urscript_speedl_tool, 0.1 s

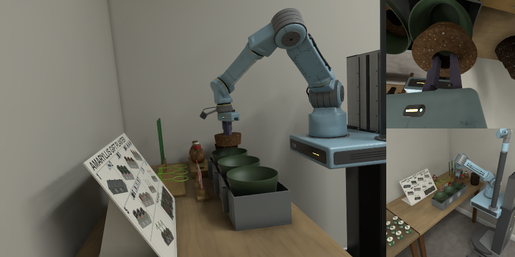R 123 165 1061, 1 100 0, -44 1 90, 20. Base. Camera 369, -1 12 99, 100 9 0

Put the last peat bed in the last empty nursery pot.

speedl(in_tool([0.019, -0.023, 0.042, 0.00, -0.02, 0.05]), a=5)
rq_move(174)
set_base([0.000, 0.000, 0.00])
